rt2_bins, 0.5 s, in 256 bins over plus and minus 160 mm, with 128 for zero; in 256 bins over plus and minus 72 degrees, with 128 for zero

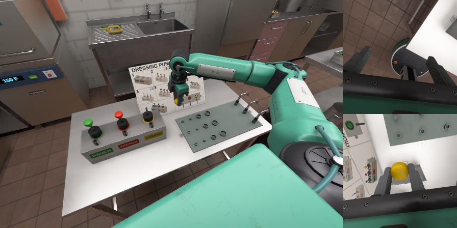R 551 -289 187, 1 0 -100, -100 8 -1, 32. L 449 392 276, 0 0 -100, 26 -97 0, 110. Base. Head -27 48. Camera 124 -36 649, 59 -30 -75, -46 -89 0

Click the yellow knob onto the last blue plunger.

0 140 215 169 128 128 128 201 128 128 128 128 128 128 0 128 128 128 128 128
